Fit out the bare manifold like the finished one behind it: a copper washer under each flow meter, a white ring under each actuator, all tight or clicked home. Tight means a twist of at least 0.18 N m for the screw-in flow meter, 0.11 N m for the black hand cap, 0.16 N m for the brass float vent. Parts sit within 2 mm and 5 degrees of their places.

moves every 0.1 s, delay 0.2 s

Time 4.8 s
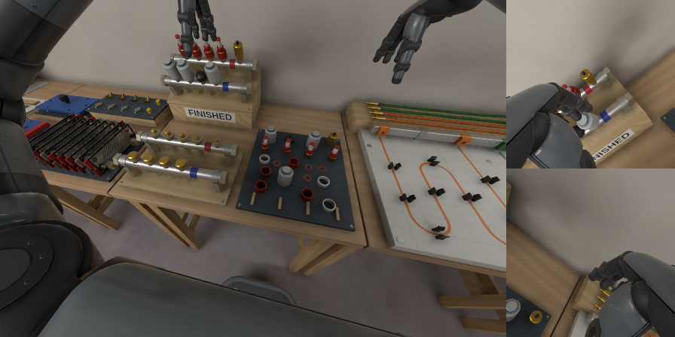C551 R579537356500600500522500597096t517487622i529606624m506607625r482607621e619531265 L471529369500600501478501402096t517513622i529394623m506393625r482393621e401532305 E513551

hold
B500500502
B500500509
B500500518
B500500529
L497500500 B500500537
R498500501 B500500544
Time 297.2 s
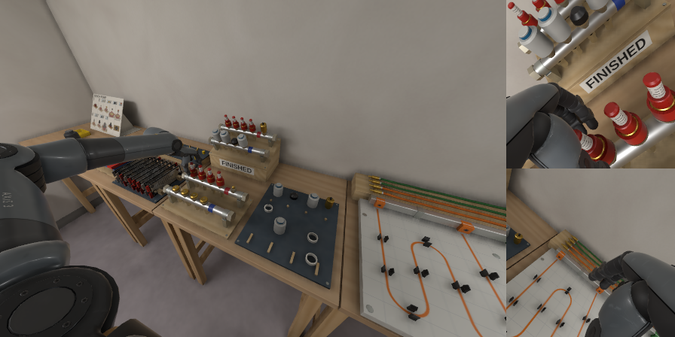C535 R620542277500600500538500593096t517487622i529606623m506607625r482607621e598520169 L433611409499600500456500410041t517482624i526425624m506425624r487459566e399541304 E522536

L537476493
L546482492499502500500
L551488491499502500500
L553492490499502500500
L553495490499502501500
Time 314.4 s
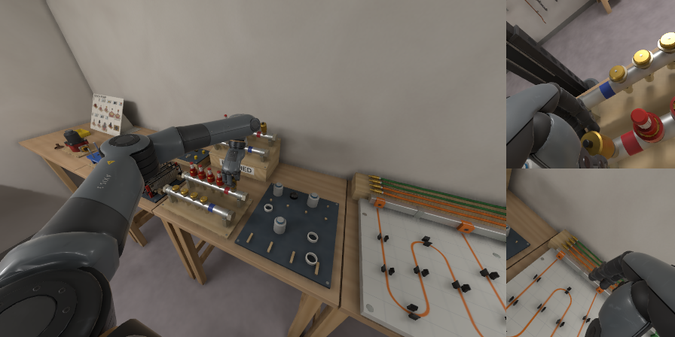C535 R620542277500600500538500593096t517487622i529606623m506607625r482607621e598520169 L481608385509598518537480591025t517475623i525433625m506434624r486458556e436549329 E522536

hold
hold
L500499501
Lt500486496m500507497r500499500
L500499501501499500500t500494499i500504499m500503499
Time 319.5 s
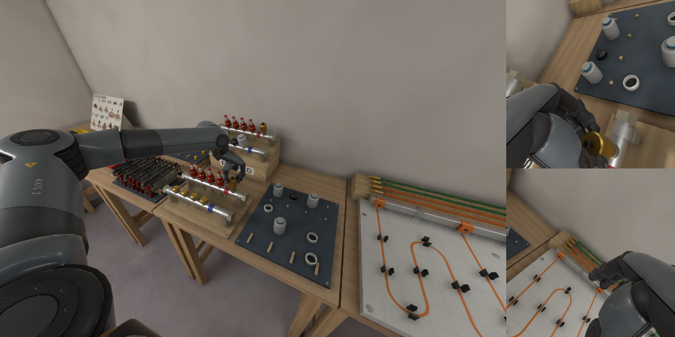C535 R620542277500600500538500593096t517487622i529606623m506607625r482607621e598520169 L481609385482598493409480464025t517475623i525433625m506434624r487459559e410541315 E522536

L499500498500554500500t500482496r500499499
L499500498500555500500
L499500498500554501500e530507515
L499500499500554501500
L498500500500553501500
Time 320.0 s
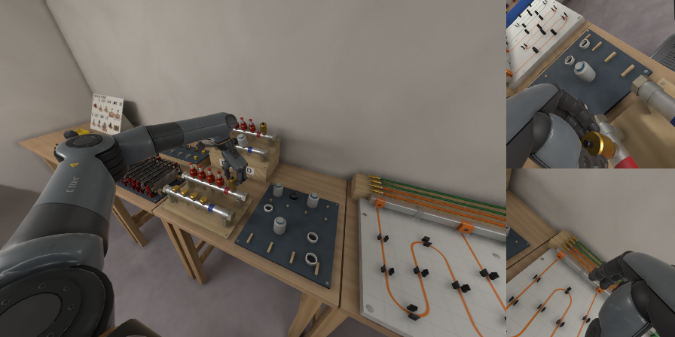C535 R620542277500600500538500593096t517487622i529606623m506607625r482607621e598520169 L481608385485598513422481559025t517475623i525433625m506434624r487458557e423547324 E522536

L498500500500554501500e523501508
L498500500501554501500
L498500501501554501500
L498500501500545501500
L499500501500532501500e502496500
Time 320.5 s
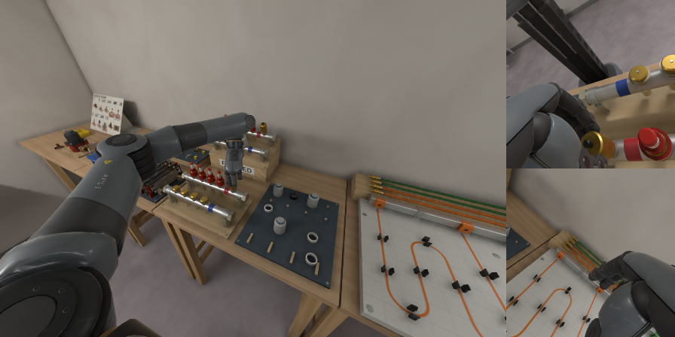C535 R620542277500600500538500593096t517487622i529606623m506607625r482607621e598520169 L481608385504598520510480598025t517475624i525433625m506434624r486458556e435548329 E522536

L500500501501519501500
hold
L500499500501502501500
hold
Lt501484496i499510498
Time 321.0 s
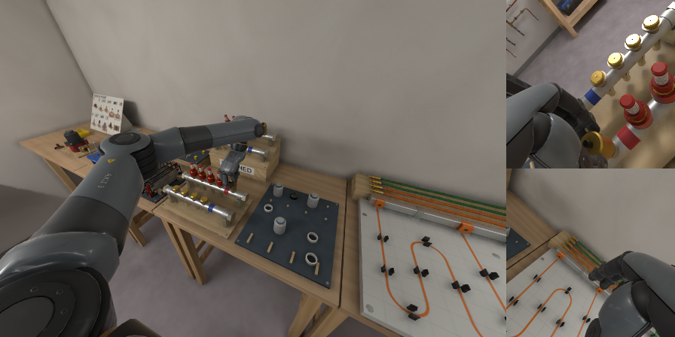C535 R620542277500600500538500593096t517487622i529606623m506607625r482607621e598520169 L481608385513598516557480580025t517475624i525433625m506434624r486458556e436548329 E522536

L500500500501499501500t500493499i500504499m500504499
L500500500501498500500t500501500i500500499m500499500
L501500500500489500500t500501500i500499500
L501500500500476500500t500502500i500499500m500498500
L502500500500463500500t500502500i500498500m500498500
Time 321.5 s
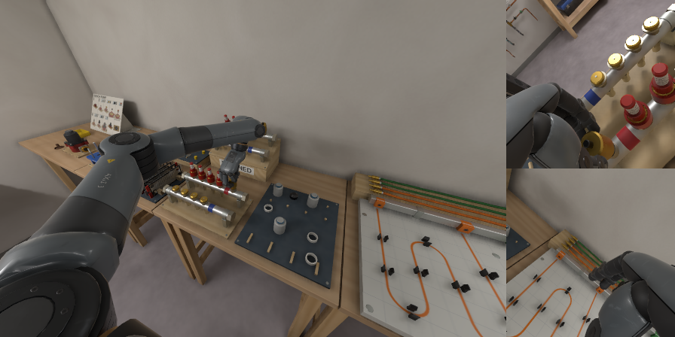C535 R620542277500600500538500593096t517487622i529606623m506607625r482607621e598520169 L480608385512598517556480580027t517476624i525432625m506434625r486458556e436547329 E522536

L501500500500453500500t500503500i500497500m500497500
L501500500500448500500t500502500e490497497
L501500500500447500500i500498500m500497500r500500501
L501499501500447500500r500501505
L501500501500447500500t500499500r500502506
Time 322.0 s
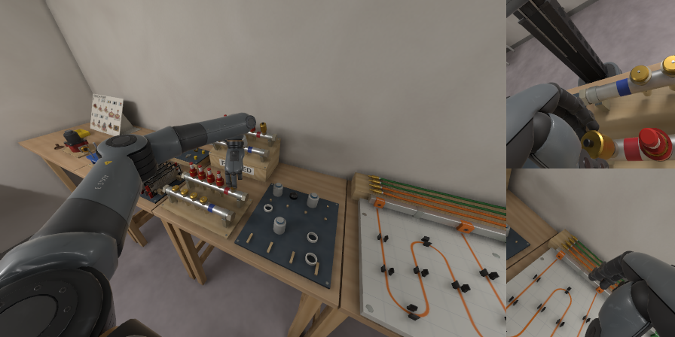C535 R620542277500600500538500593096t517487622i529606623m506607625r482607621e598520169 L481608385498598520488480597034t516479624i526428625m506430625r486458556e434548328 E522536

L501500501500447500500r500502507e472493487
L500500501500447500500i500501500r500501505
L500500502501447500500r500500504
L499501501501447500500e473487482
L499500501501448500500
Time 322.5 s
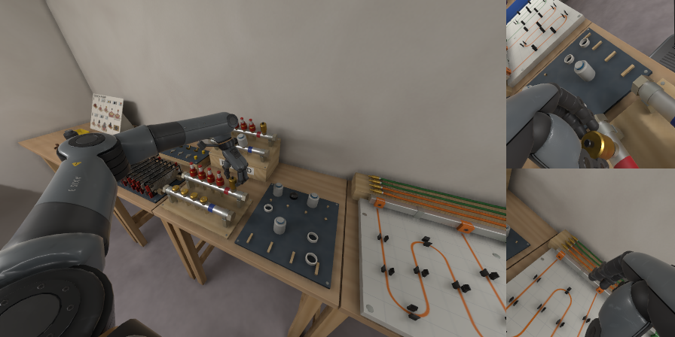C535 R620542277500600500538500593096t517487622i529606623m506607625r482607621e598520169 L481608385481598508411479541034t516479624i526427625m506428625r487460564e421545323 E522536

L499500501501449500500
L500500501501450499500
L500500500501451499500
L499500500500451500500e495493494
L499500500500450500500
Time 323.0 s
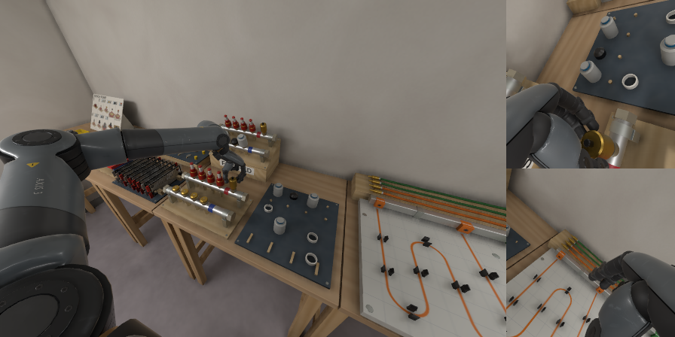C535 R620542277500600500538500593096t517487622i529606623m506607625r482607621e598520169 L481609386482598490417480448034t516479624i526428625m506428625r487460566e409540314 E522536

L499500501500449500500
L498500501500447500500
L498500501501451500500
L499500500501462500500
L499500500500476500500e510498507
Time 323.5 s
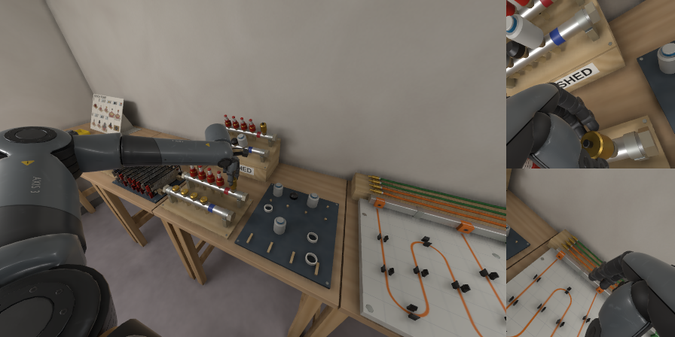C535 R620542277500600500538500593096t517487622i529606623m506607625r482607621e598520169 L481608385499598479495479402034t516479624i526428625m506428625r487460566e410539314 E522536

L500500500500489501500
L500500500
hold
hold
L499500500499500499500t500495500i500505500m500505500
